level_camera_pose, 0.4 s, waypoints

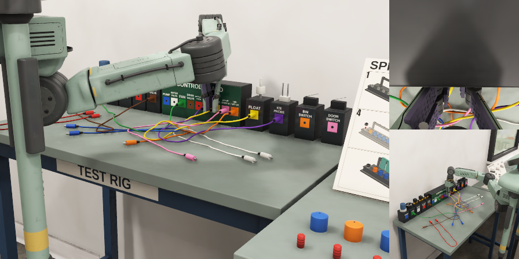R 57 332 1491, 4 100 5, 83 0 -56, 11. Base. Camera 394, 0 26 96, 100 -1 0
R514583623504600505583500444011 B500500500

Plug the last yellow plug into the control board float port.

R514583623504600506583500444022
